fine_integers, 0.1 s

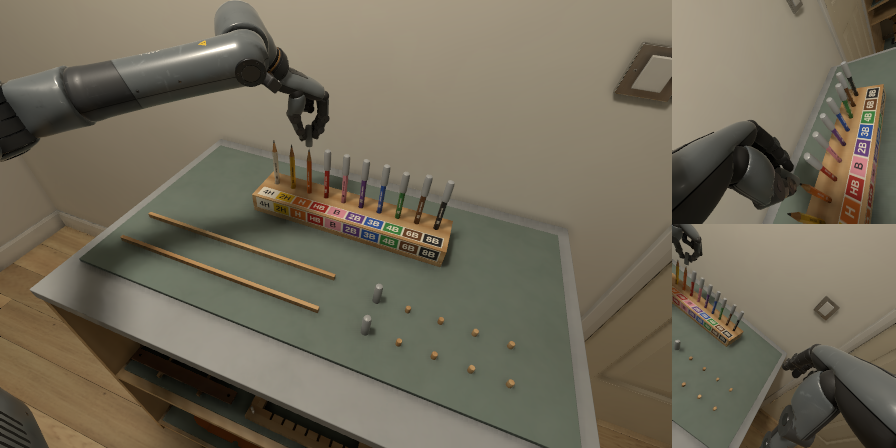R 565 -279 332, 0 1 -100, 92 38 0, 96, tips 17 -13 122, 29 106 123, 6 107 125, -18 107 121. L 660 322 211, 5 4 -100, -96 26 -4, 8, tips 17 -35 123, 25 -59 124, 6 -59 124, -13 -41 60. Base. Camera 209 -131 562, 56 46 -69, 66 -75 4
56491,-27905,33248,-17446,-26101,-83,9600,1685,-1270,12194,2906,10596,12350,560,10699,12461,-1797,10679,12108,65979,32221,21095,-18685,24479,-35,752,1690,-3481,12350,2456,-5873,12424,560,-5894,12430,-1335,-4142,5994,0,0,0

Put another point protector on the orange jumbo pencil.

56485,-27903,33246,-17445,-26100,-84,9600,1682,-1267,12195,2905,10593,12350,560,10697,12462,-1797,10676,12109,65996,32221,20177,-18690,24474,-38,0,1720,-3927,12228,2456,-5680,12360,560,-5667,12330,-1348,-4139,6011,1,1,-3
